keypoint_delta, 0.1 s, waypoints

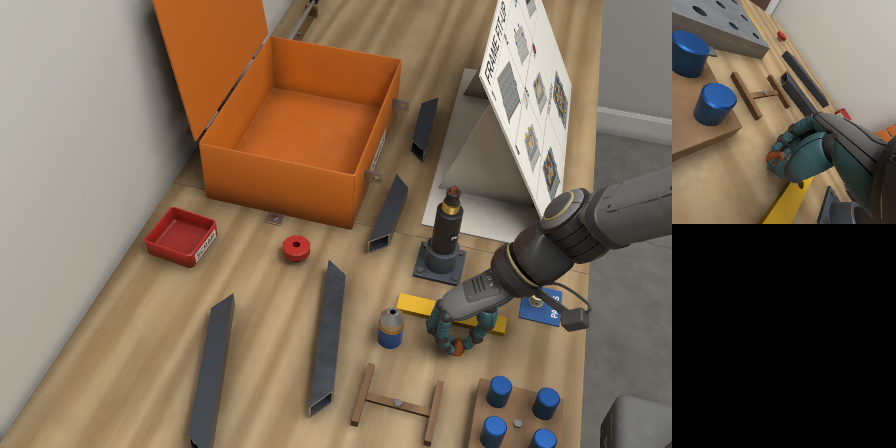R 168 732 518, 0 100 0, -100 0 -6, 9, tips 13 27 104, 20 49 105, 5 48 105. Base. Camera 1608, 2 71 70, 100 -3 0

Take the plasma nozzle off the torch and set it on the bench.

R500500500504500501495500500t500499500i500502500m500501500 B500500500
